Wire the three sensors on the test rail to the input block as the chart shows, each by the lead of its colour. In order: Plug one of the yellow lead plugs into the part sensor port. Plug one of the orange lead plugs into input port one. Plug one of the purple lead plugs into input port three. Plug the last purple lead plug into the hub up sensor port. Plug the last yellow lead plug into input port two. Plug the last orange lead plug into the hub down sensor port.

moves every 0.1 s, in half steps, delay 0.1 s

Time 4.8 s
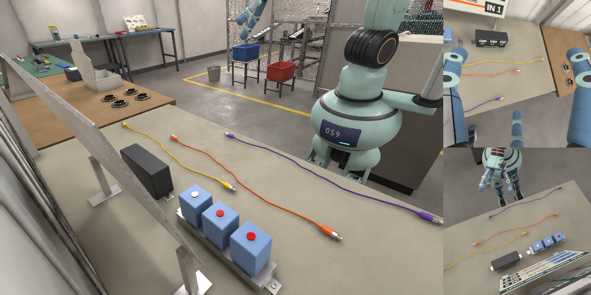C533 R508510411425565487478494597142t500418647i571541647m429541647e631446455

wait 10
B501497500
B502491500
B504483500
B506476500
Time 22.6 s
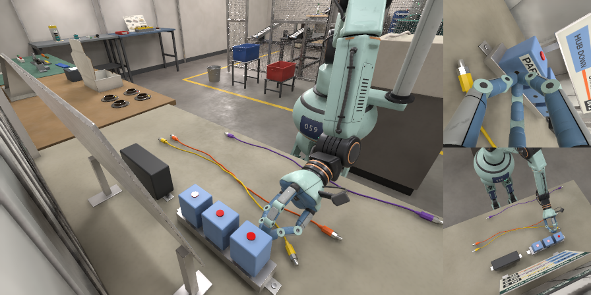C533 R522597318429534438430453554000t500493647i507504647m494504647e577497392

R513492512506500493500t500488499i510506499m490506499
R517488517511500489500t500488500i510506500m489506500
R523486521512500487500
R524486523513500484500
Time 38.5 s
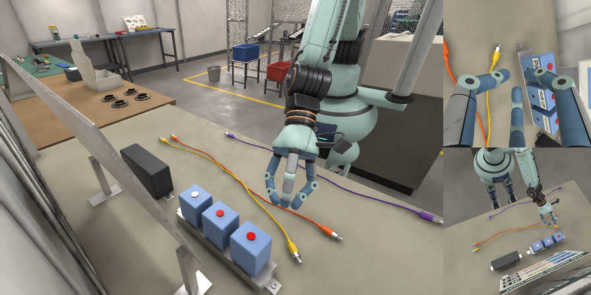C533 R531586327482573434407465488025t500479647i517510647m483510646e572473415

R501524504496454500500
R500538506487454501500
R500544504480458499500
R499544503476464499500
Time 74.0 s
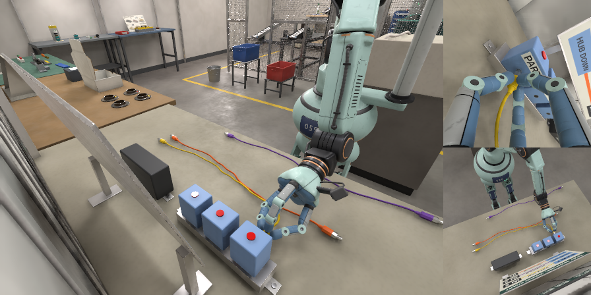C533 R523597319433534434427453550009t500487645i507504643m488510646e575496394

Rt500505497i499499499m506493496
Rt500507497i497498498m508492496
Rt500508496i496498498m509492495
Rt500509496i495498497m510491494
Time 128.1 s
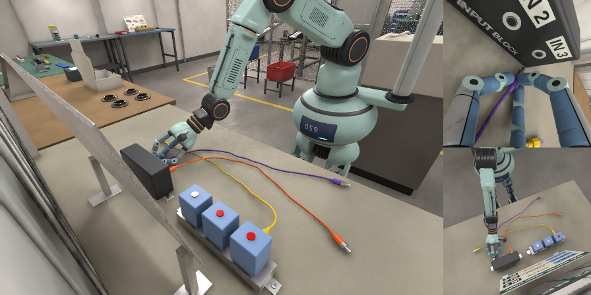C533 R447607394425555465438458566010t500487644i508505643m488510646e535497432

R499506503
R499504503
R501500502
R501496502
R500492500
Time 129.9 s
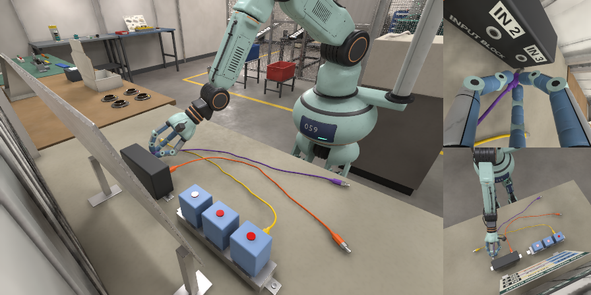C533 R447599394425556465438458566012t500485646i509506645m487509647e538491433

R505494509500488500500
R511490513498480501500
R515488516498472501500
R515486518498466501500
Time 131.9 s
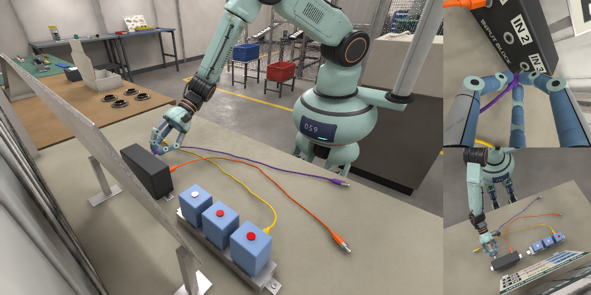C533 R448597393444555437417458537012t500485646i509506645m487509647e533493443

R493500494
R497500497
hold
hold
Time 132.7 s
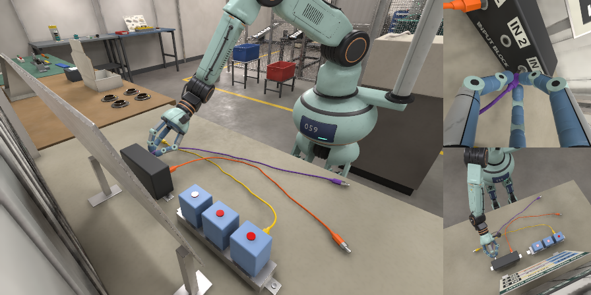C533 R447597392443552436418457538011t500486646i509505644m487509647e532494443

R501502502482500515500t500505498
R501502502483500517500m506495497
R498502501484500515500
R500502500489500511500
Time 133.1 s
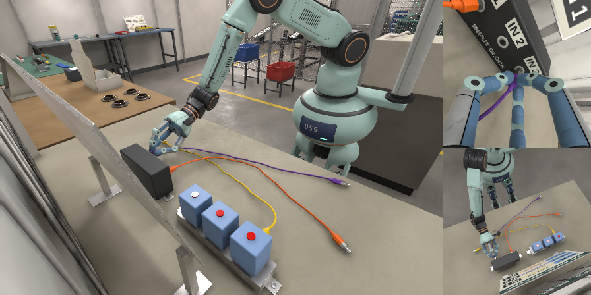C533 R447597392438536430423454544009t500486646i506504644m487509647e529499444

hold
R499502498
R497502499498500501500
Rt500505498m506494497
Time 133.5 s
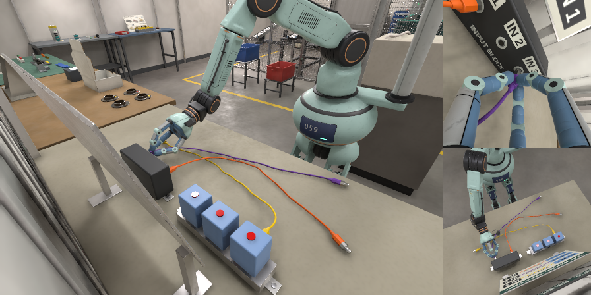C533 R447597392437534430424453545008t500487646i506504644m488509647e529500444

Rt500506497i498499498m507493496
Rt500508497i497498498m509492495
R499500496t500509496i495497497m510491494
Rt500510495i495497497m511490493
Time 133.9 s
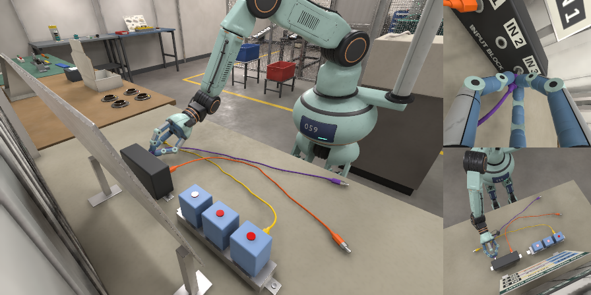C533 R447597392437534430424453545006t500487645i504503642m488510647e529501444

Rt500510495i495497497m513489492
hold
R497500497
hold
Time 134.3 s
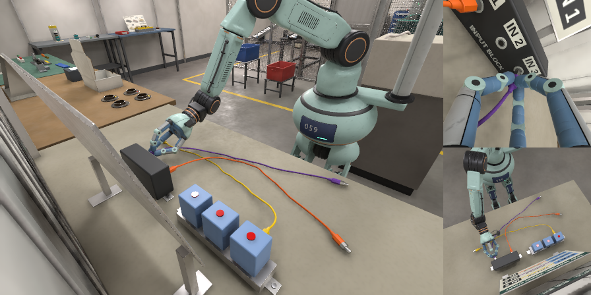C533 R447597392437534430424453545005t500487645i504502642m488509646e529501444

R496500495
R495500493
R495500493
R496502495t500506498i498499499m508493495
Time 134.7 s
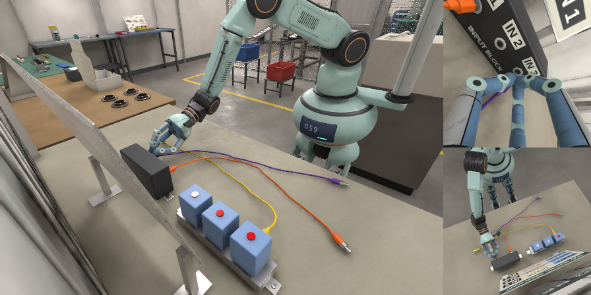C533 R446597391437534430424453545000t500490644i503501641m493505644e529501443

R497500499t500507497i496498498m510493494
Rt500500502i504503505m500499502
Rt500501502i504503505
Rt500502501i503502504m501499501
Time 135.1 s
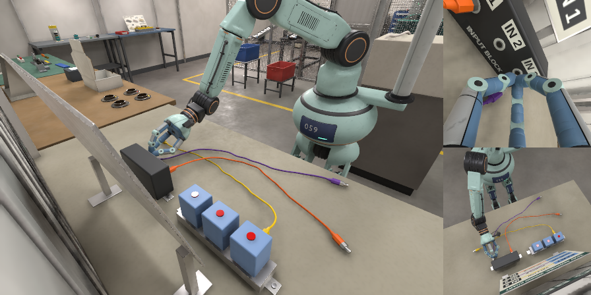C533 R445597391437534430424453545002t500490646i506503645m492505646e528501443

Rt500498501i506503502m497502501
R503498503502500499500t500489500i511506501m490506500
R507496506503500497500
R511492511506500493500
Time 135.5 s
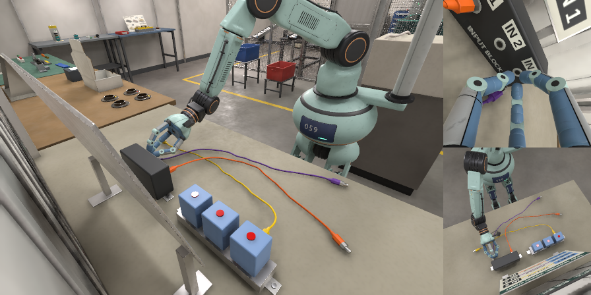C533 R446597392438535430424453544019t500482647i515508647m485508646e529500443

R515490518511500489500
R519486523515500488500
R522486524515500488500
R521486522514500486500
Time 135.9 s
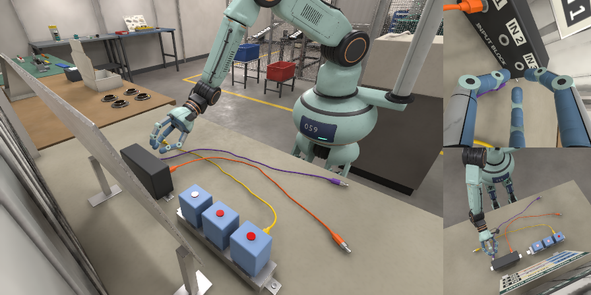C533 R450595396441546434420455540025t500480647i518510647m482510646e533492445

R519488521514500486500
R515490516510500492500
R510494509507500495500
R504498505505500496500
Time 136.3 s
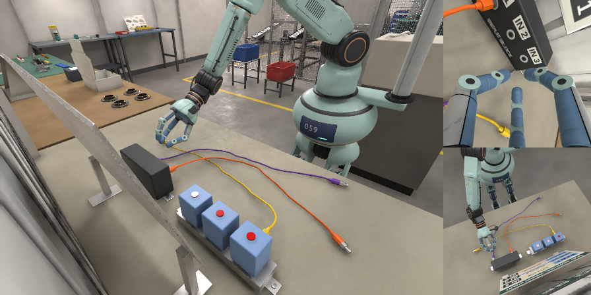C533 R454593400444555438417458537025t500480647i518510647m482510646e537486447

hold
hold
R503506503
R506514504
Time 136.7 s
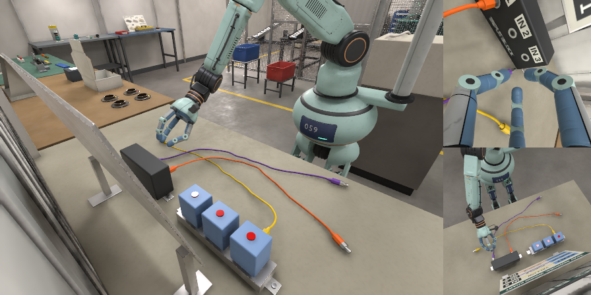C533 R454593400445556438417458537025t500480647i518510647m482510646e537486447

R507522508499500498500
R508526510
R508524510
R507520508
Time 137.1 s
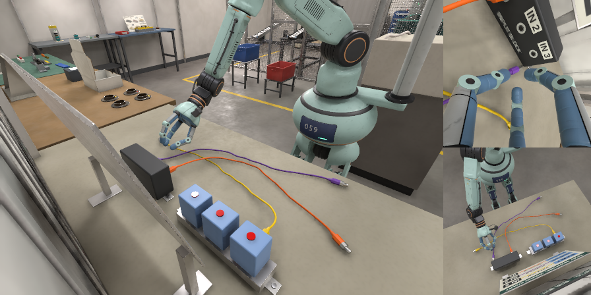C533 R456598402445556438417459537025t500480647i518510647m482510646e535488447

hold
hold
R500500500
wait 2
R496502495498504501500
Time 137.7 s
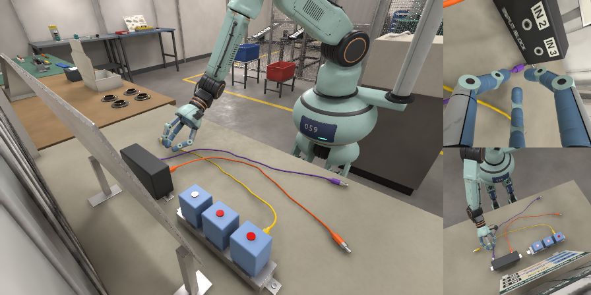C533 R456599403445556438417459537025t500480647i518510647m482510646e534489447

R490506491498510501500
R483510485500520500500
R479512480500526500500
R477514479500532500500
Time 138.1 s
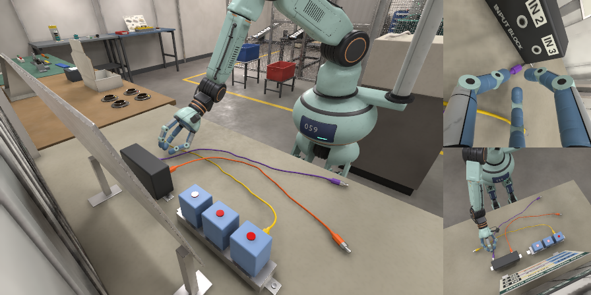C533 R453601400437556445422459548025t500480647i518510647m482510646e534491443

R474514478501534502500
R477516479501530502500
R480518482500524500500
R484518487500514500500
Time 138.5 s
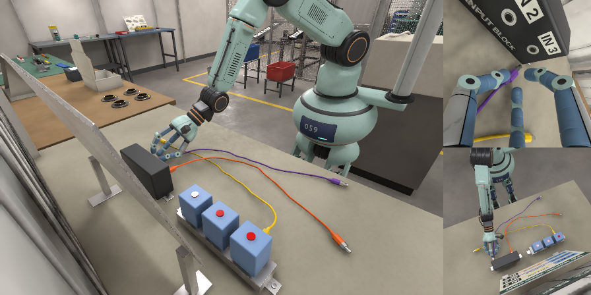C533 R447605396427556461435459564025t500480647i518510647m482510646e535495435

R491518493500508500500
R496516495
R497514499t500504501i495497500m503497501
R497514499502500499500
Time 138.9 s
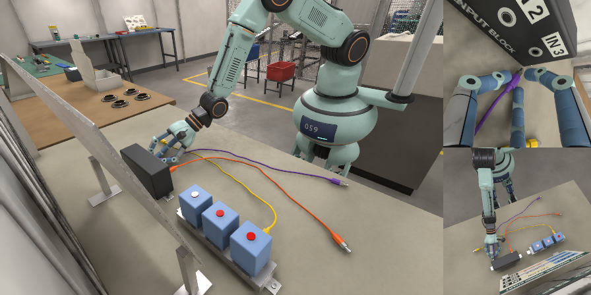C533 R446607395426555462436459565018t500486645i516509647m486511646e534497433

Rm502496501
R498512501t500498500i497499498m500496499
Rt500500499i495497496m503493496
Ri496498497m502494497
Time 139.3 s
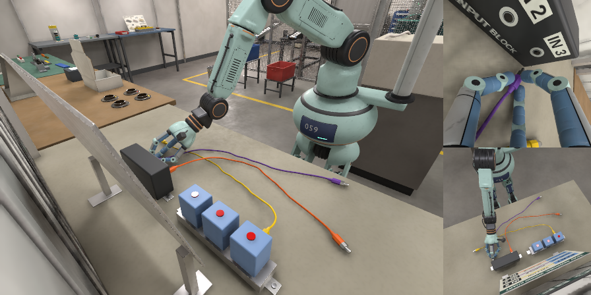C533 R446607395425555462437459565013t500487645i512507645m488511646e534498433

R499512503i497498498m503494497
hold
hold
Rm502493498
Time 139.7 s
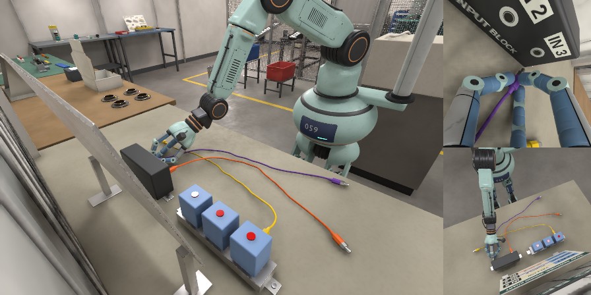C533 R446607395425555462437459565010t500487644i509505643m488511645e534498433

hold
R499508503
R499506503
R499502503
R499498503
R501494502
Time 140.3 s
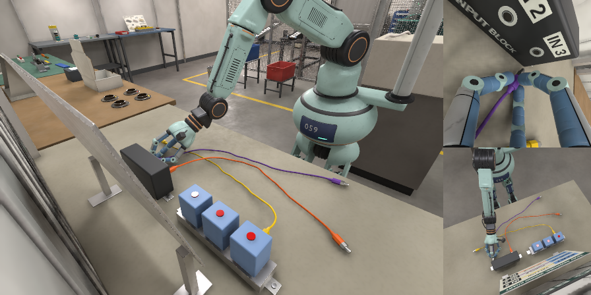C533 R446607395426556463436459565011t500486645i509505643m487510645e534497433

R500490500
R500484500i501501501m502497499
R500480500i502501501m501498499
R500480500
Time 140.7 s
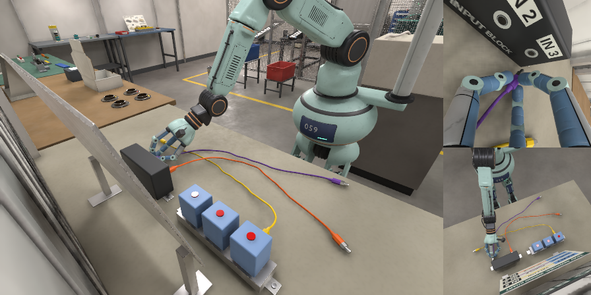C533 R446604395426556463436459565012t500485646i509505644m486509646e536495434

R500482500
R500482500m502498499
R500486500
R500492500
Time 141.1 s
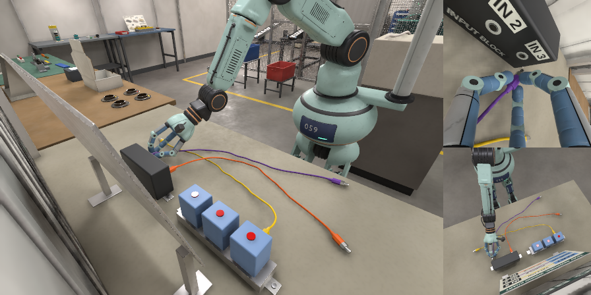C533 R446600395426556463436459565013t500485646i510506644m486509646e537492434

hold
hold
hold
R503498501500494500500
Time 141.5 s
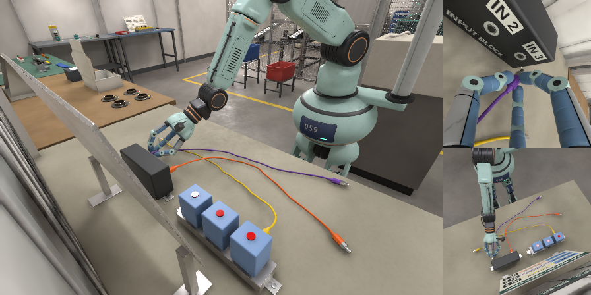C533 R446600395426556462436459565013t500485645i510506644m486509646e537492434

R506494504500488500500
R513490510500478500500
R518488512500470500500
R520486514500464500500
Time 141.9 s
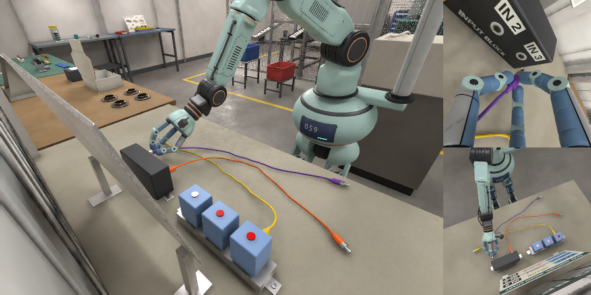C533 R449597397434556450426458552013t500485645i511506644m486509646e537490439

R518486514500462500500
R512492508500468500500
R504500499500476500500m503499499
R496506491498484501500
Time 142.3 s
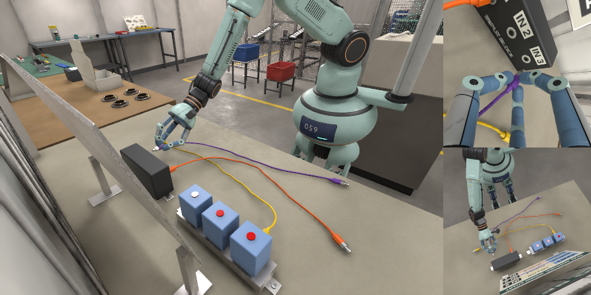C533 R451596397445555438417458537013t500485645i511506644m486510646e535489445

R489508489
R490508491m501498500
R493504492
hold
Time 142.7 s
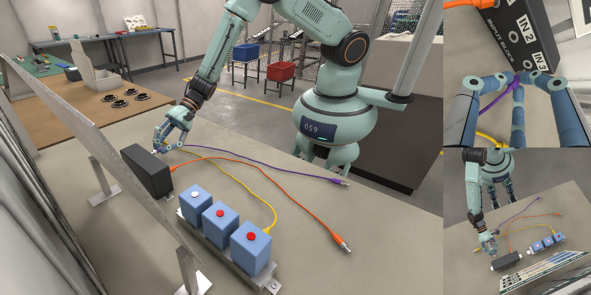C533 R450597395446555436416458534013t500486645i511506644m486510646e533492445

hold
hold
R497500497502500499500m503498499
R493500494503502497500
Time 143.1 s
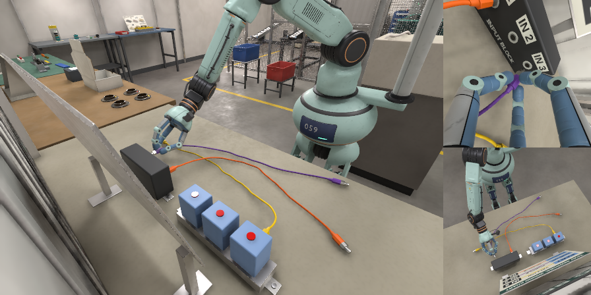C533 R449597395447556436416458534013t500486645i511506644m486510646e533492445

R492500490503504497500
R490500487501504497500
R491502488502504499500
R492500490502502499500
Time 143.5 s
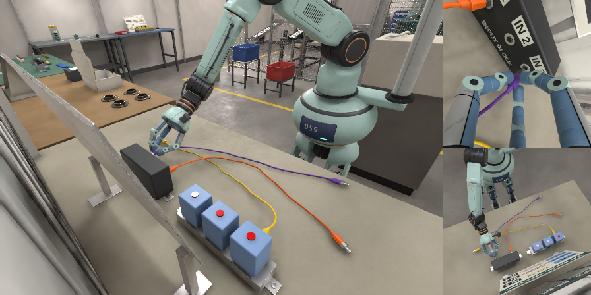C533 R447598392446557438416459536013t500486645i511506644m487510646e533493443

R493498494
R497500497
hold
R499500498
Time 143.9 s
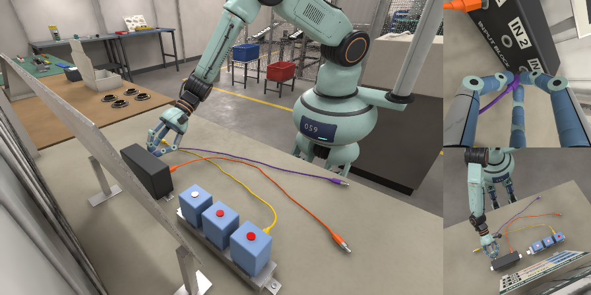C533 R446598392446558439416459536013t500486645i511506644m487510646e533493442

hold
hold
R500500500494500507500i499500500m503497498
R500502500487500511500t500504499i497499500m504496498
